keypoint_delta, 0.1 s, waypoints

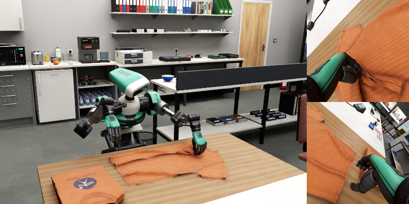R -210 650 1586, 1 100 0, 42 -1 -91, 57, tips 15 11 124, 21 83 125, 4 83 125, -12 83 122, -28 85 110. L 272 789 1703, -8 98 20, -41 -22 89, 0, tips 14 -41 123, 21 -55 126, 4 -54 126, -14 -53 123, -29 -56 110. Base. Camera 819, 0 26 97, 100 -1 0

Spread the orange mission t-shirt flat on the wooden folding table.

R500501499501498498498500506t500500500i500500500m500500500r500500500l500500500 L499500501486493532518508464t501522501i500482499m500481499r501485499l501482499 B501500500
